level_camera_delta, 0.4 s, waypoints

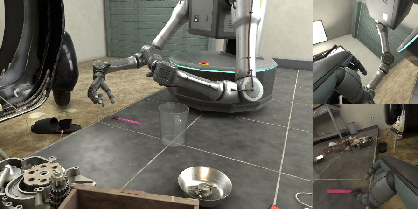R -246 412 1157, 60 65 -46, -59 -3 -81, 29, tips 17 24 148, 18 88 149, 7 52 88, -12 48 79, -25 46 71. L -33 226 1106, -38 54 76, -1 81 -58, 28, tips 18 -23 148, 18 -88 149, 8 -51 88, -12 -48 79, -26 -46 71. Camera 485, 0 34 94, 100 -1 0

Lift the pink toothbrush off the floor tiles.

R527531465504490500499t500500500i500500501m500500501r500500501l500500500 L524481504507494497499t500500500i500500500m500500499r500500499l500500500
